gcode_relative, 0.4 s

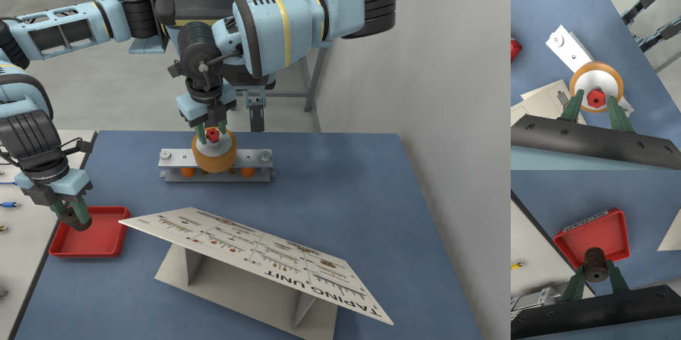R 584 -369 110, 31 -8 -95, 21 98 -1, 38. L 432 -57 187, 0 0 -100, -53 85 0, 44. Base. Camera 837 -9 652, -53 8 -84, 9 100 4

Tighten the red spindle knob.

T1 G91 G1 X0.0 Y0.0 Z0.0 A0.0 B0.0 C0.0 S28.1
T2 G91 G1 X0.6 Y0.0 Z-0.1 A0.1 B0.0 C15.9 S0.0
